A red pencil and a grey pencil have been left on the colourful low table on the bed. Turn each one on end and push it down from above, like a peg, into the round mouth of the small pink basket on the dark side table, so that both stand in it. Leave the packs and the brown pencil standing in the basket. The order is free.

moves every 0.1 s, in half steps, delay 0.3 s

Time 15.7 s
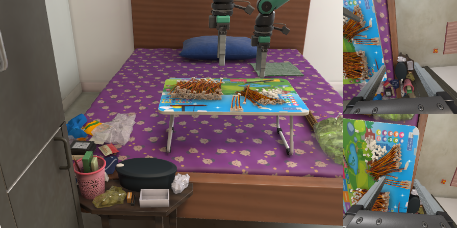C525 R584604562500600500493500400080e627499555 L539578517500600500493500400080e574473491

hold
B502498504
B506494515
B513487530
B520481545
B526475558
B530471568
B533469575
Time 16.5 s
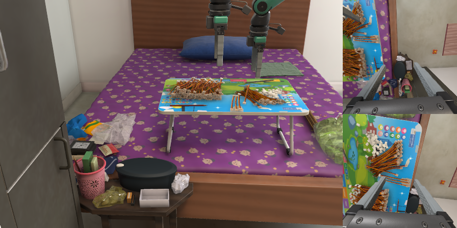C525 R578604564500600500499500400080e623499558 L536578516500600500499500400080e572473491

B535468578
B535468578
B533470574
B530472567
B525476557
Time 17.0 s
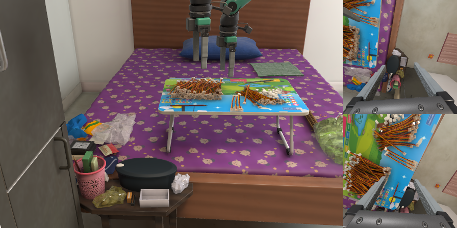C525 R549604566500600500524500403080e595499571 L520578509500600500524500403080e562473494

B519481545
B513488530
B507494515
hold
hold
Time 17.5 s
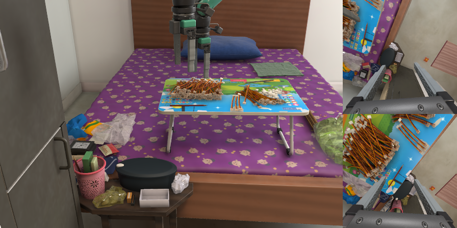C525 R525604562500600500543500410080e567499577 L508578501500600500543500410080e552473495

hold
hold
hold
R524502505502500500460
R551502511504500498460
R591504522506498496460
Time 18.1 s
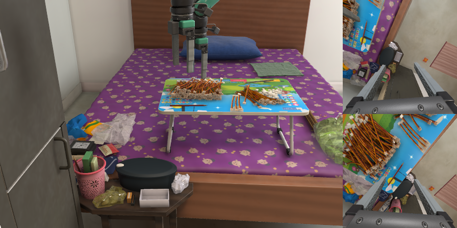C525 R523604561500600500544500410080e564499577 L508578500500600500544500410080e551473495

R616502531508498494460
R632500538508498492500
R638496544508498492500
R635492552507498490500
R633488560505496488500
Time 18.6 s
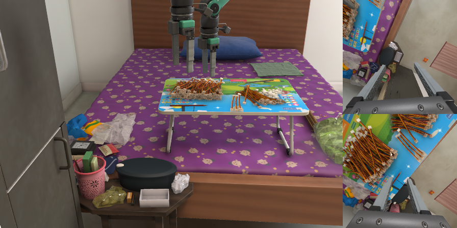C525 R537604565502600504545502411033e572499581 L508578500500600500544500410080e551473495

R628482568503496484500
R620478569501498482500e502466602
R591480558501498484500e452472603
R560486542501500486500e398480592
R532490528501500490500e384488565
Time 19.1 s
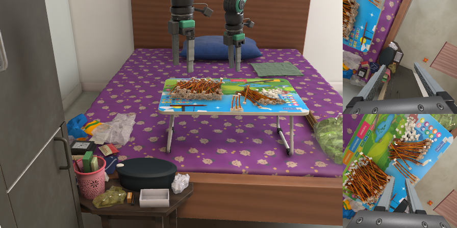C525 R564602576509599508547503412029e583494597 L508578500500600500544500410080e551473495

R523492521500500492500e426492538
R521492519500500492500e479492519
R523492519500500492500e515492511
R521492519500500492500e525492510
R521492519500500494500e525492510
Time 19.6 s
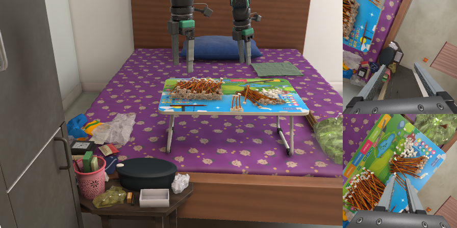C525 R574599584517598509548500412029e569490614 L508578500500600500544500410080e551474494

R521492517500500494500
R521492519500500494500
R526486530501502490500
R537476552501502480500
R547462577504504472500
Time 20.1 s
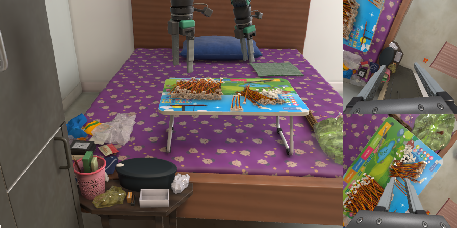C525 R578598587521597509547498412029e573488616 L508578500500600500544500410080e551473494

R548446601506508462500
R543430611511514457500
R527418616517518451500
R511408613521520449500
R495402608527522450500
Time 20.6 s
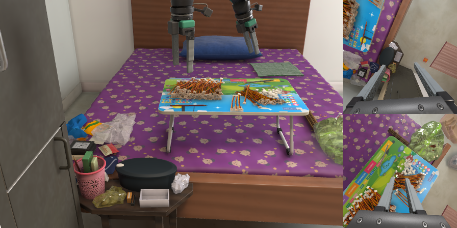C525 R587591600537593510544492411029e565483624 L508578500500600500544500410080e551473495

R486398597529524454500
R481410579528522462500
R483428557522518469500
R488456533515510481500
hold
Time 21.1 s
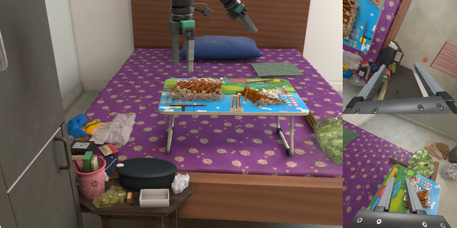C525 R588573622566574516529495404029e539471630 L508578500500600500544500410080e551473495

hold
R500498502500500498500
hold
hold
hold
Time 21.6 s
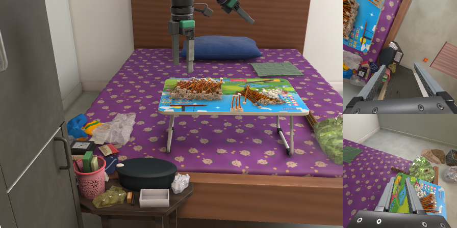C525 R586565628574565517522500403029e531467630 L508578500500600500544500410080e551473495

R500502500 L500502500
R500510500e500510500 L500510500e500510500
R500520500e500522500 L500520500e500520500
R500534500e500534500 L500534500e498534500
R500546500e500546500 L498546500e502548500
R500558500e502558498 L500560500e506562498
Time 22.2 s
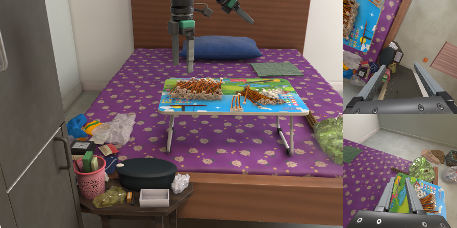C525 R586566628575564517522500403029e531467630 L508578500500600500544500410080e551474495

R502570500e502568494 L500570500e510570499
R500572500e504572494 L500574500e508570498
R500568500e502568496 L498570500e506566500
R500564500e500564496 L498568500e504564500
R500562500e500562498 L496564500e502562500
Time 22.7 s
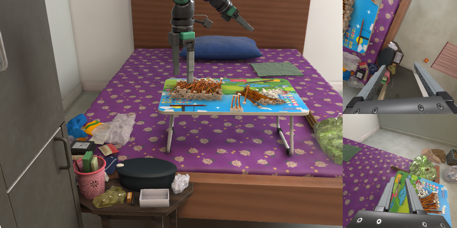C525 R586575628575564517522500403029e531477629 L508587500500600500544500410080e551483494

R500562500e500562500 L498564500e500562500
R500560500e500560500 L498562500e500560500
R500562500e500562498 L496566502e500562500
R500562500e500562498 L498564502e502562500
R500562500e500562498 L498564502e500562500
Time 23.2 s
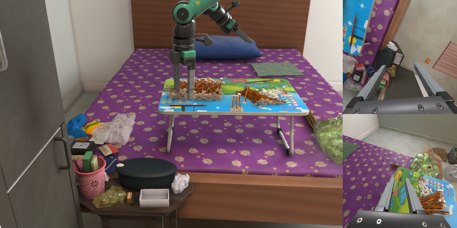C525 R586589628575564517522500403029e531490629 L508601500499600500544501410080e552497494

R500562500e500562498 L498564500e500562500
R500560500e500560500 L496562500e500560500
R500562500e500562498 L496564500e500562500
R500562500e500562500 L498564500e500560500
R500562500e500562498 L498564500e502562500
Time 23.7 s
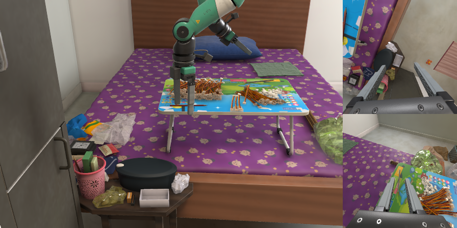C525 R586601628575564517522500403029e531502629 L508613500499600500544501410080e552509494

R500562500e500562498 L498564500e502562500
R500558500e500560500 L498560500e500560500
R500550500e496552504 L498554500e492552502
R500538500e496540506 L498540502e490538501
R500526500e498526504 L498526502e492522502
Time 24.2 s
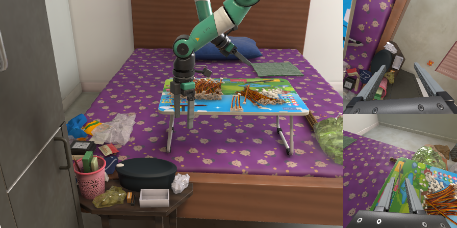C525 R586614628575564517522500403029e531515629 L508625500499600500544501410080e552522494

hold
R500506500
hold
hold
R502516500500500500495
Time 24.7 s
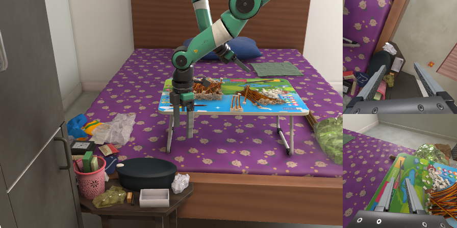C525 R586621628575564517522500403029e531522630 L508633500500600500544500410080e551529495

R506534500
R510552501
R512562501
R510560501
R508554500
R506540500
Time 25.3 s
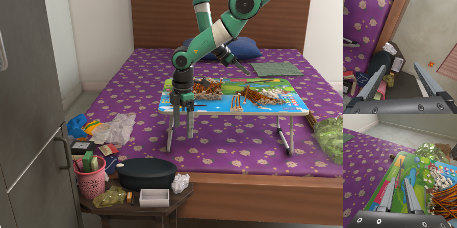C525 R587625628575564517522500403024e533526628 L508633500500600500544500410080e551529495

R504528500
R502516500
hold
hold
hold
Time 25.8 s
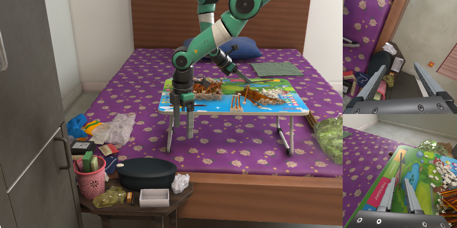C525 R589635628575564517522500403024e538535622 L508633500500600500544500410080e551529495

hold
hold
hold
R500504498500500502476
R500500498
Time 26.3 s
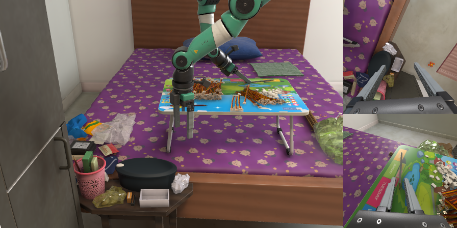C525 R589635628575564517522500403024e538535621 L508633500500600500544500410080e551529495

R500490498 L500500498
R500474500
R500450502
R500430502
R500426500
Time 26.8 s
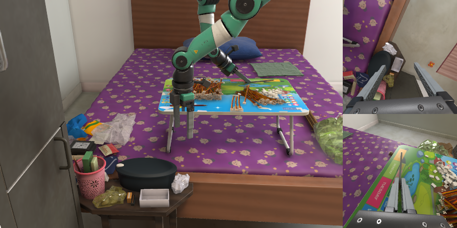C525 R589635628575564517523500403006e538535622 L508633500500600500544500410080e551529495

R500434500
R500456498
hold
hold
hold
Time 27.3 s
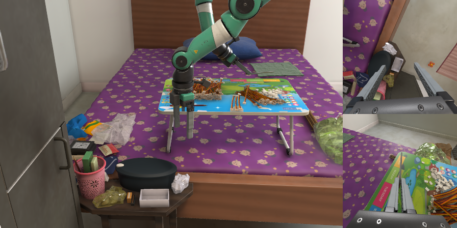C525 R589623628574565517523500403006e534524630 L508633500500600500544500410080e551529495

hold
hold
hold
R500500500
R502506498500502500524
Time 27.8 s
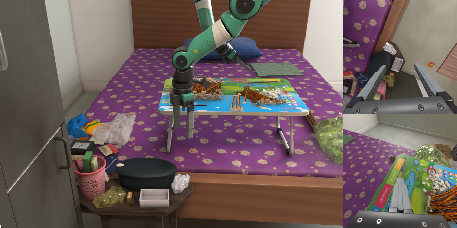C525 R589620628575564517522500403000e533522632 L508633500500600500544500410080e551529495

R506520494500508500500
R513538491500514500500
R515556487500518500500
R515564489500518500500
R510562493
R508550496
R504536498
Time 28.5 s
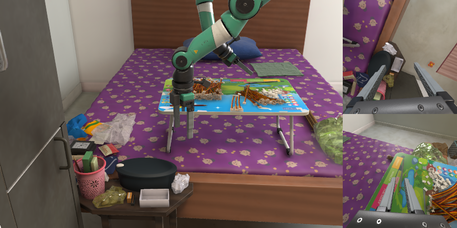C525 R590625627576564513517500401024e536526630 L508633500500600500544500410080e551529495

R502524500
R500514500
hold
hold
hold
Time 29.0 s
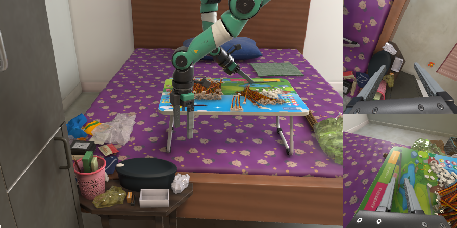C525 R592635626576564509511500401024e541534624 L508633500500600500544500410080e551529495

hold
hold
hold
hold
R500502500500500500476
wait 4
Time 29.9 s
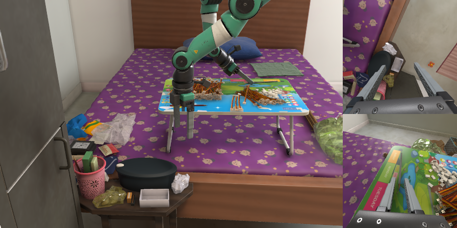C525 R592635626576564509512500401024e542535623 L508633500500600500544500410080e551529495

hold
R500494500
R500482500
R500462500
R500438500
R500426500
